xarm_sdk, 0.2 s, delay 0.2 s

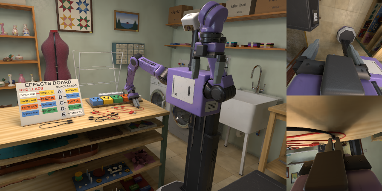R 148 -539 885, -5 75 -66, -100 -6 0, 12. L 383 394 1304, 0 0 -100, 0 -100 0, 94. Base. Camera 924 868 1413, -49 -83 -26, -86 50 3
right.set_servo_cartesian([147.5, -539.0, 884.6, 179.9, 48.4, -86.4])
right.set_gripper_position(107)
left.set_servo_cartesian([383.2, 393.9, 1303.6, -180.0, 0.0, 0.0])
left.set_gripper_position(850)
base.move(0.0, 0.0, 0.0)

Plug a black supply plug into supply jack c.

right.set_servo_cartesian([147.8, -539.1, 876.1, 180.4, 48.1, -85.9])
right.set_gripper_position(134)
left.set_servo_cartesian([383.1, 393.9, 1303.6, -180.0, 0.0, 0.0])
